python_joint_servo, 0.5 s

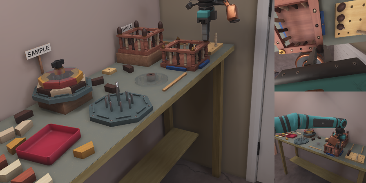R joints 9 8 90 0 82 149, 731 -101 971, 0 0 -100, 38 -92 0, 22. Camera -127 950 1324, 73 -55 -41, -63 -77 -9
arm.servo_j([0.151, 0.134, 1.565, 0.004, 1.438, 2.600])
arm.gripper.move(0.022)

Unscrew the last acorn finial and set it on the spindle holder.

arm.servo_j([0.150, 0.133, 1.565, 0.002, 1.437, 1.376])
arm.gripper.move(0.000)
